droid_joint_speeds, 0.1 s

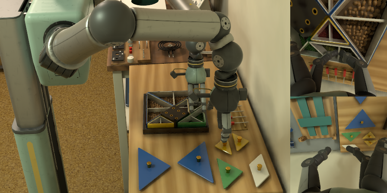R joints -34 134 29 103 -67 31 43, 513 -386 254, 0 0 -100, 0 100 0, 40, tips 0 -30 145, 23 100 131, 0 28 146, -23 100 131. L joints 89 29 -104 102 -67 -1 70, 496 73 44, -1 -16 -99, 3 99 -16, 0, tips 0 9 144, 23 -101 130, 0 -7 146, -23 -100 131. Torso joints 772. Camera 306 -1386 1036, 0 84 -55, 100 -3 -4

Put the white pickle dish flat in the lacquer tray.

[0.00, 0.00, 0.00, 0.00, 0.00, 0.00, 0.00, 0.68, 0.000, 0.000, 0.000, 0.000, 0.000, 0.000, 0.000, 0.000, 0.000, 0.000, 0.000, 0.000, -0.01, 0.01, 0.00, 0.00, 0.01, -0.01, -0.01, 1.00, 0.000, 0.000, 0.000, 0.000, 0.000, 0.000, 0.000, 0.000, 0.000, 0.000, 0.000, 0.000, 0.000]
